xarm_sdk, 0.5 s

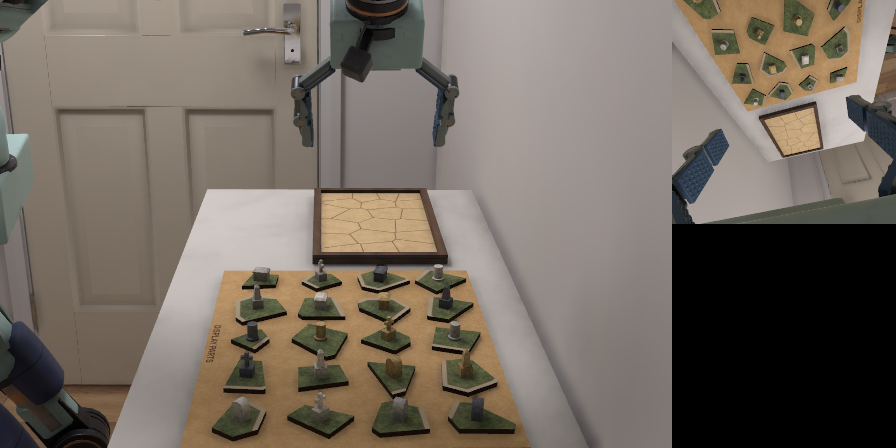R 551 -273 266, 9 42 -90, -98 18 -1, 138. Base. Camera 331 -1270 553, 16 92 -36, 99 -17 1
arm.set_servo_cartesian([551.1, -272.8, 266.3, -179.3, 25.6, -100.2])
arm.set_gripper_position(850)
base.move(0.0, 0.0, 0.0)

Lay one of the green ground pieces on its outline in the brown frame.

arm.set_servo_cartesian([547.0, -288.3, 268.6, -179.4, 25.4, -99.5])
base.move(-0.1, -0.2, 0.0)
